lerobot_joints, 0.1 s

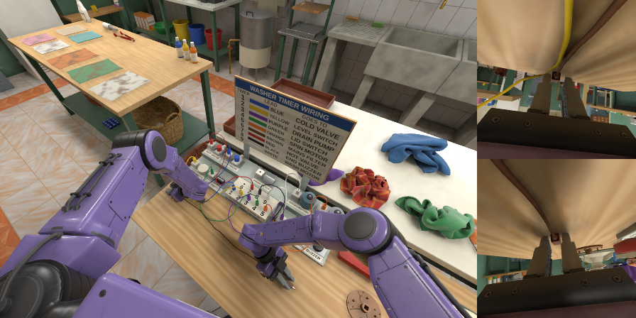R joints 75 -12 41 73 71 105 -19, 303 -87 19, -26 -69 -68, 94 -35 0, 20. L joints 89 17 11 76 56 66 -38, 492 462 23, 13 77 -63, -99 17 0, 21. Torso joints 828. Base. Camera 124 25 800, 62 21 -76, 32 -95 0
{"right_j1.pos": 75.3, "right_j2.pos": -11.6, "right_j3.pos": 40.8, "right_j4.pos": 72.6, "right_j5.pos": 70.6, "right_j6.pos": 105.4, "right_j7.pos": -18.6, "right_grip.pos": 21, "left_j1.pos": 88.9, "left_j2.pos": 17.1, "left_j3.pos": 10.7, "left_j4.pos": 75.8, "left_j5.pos": 56.0, "left_j6.pos": 65.7, "left_j7.pos": -38.1, "left_grip.pos": 22, "t1.pos": 827.5, "forward.pos": 0.0, "left.pos": 0.0, "turn_left.pos": 0.0}

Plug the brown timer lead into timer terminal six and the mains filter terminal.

{"right_j1.pos": 75.2, "right_j2.pos": -11.7, "right_j3.pos": 40.7, "right_j4.pos": 72.3, "right_j5.pos": 70.7, "right_j6.pos": 105.5, "right_j7.pos": -18.9, "right_grip.pos": 4, "left_j1.pos": 88.8, "left_j2.pos": 17.0, "left_j3.pos": 10.7, "left_j4.pos": 75.8, "left_j5.pos": 55.8, "left_j6.pos": 65.5, "left_j7.pos": -38.0, "left_grip.pos": 3, "t1.pos": 827.5, "forward.pos": -0.1, "left.pos": 0.0, "turn_left.pos": 0.0}
